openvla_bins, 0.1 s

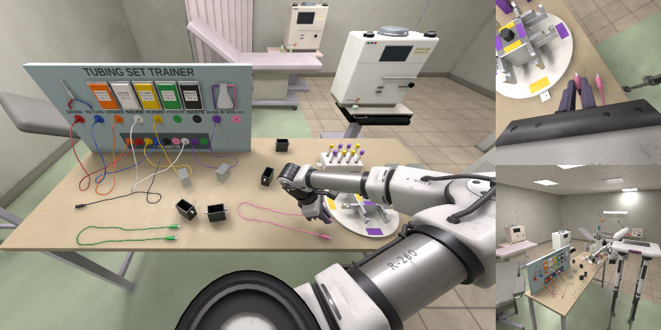R 272 183 622, 64 67 38, -29 67 -68, 11. Base. Head 0 45. Camera 628, 0 -71 -71

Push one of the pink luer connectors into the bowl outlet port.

120 113 115 127 113 124 1 128 128 128 128 128
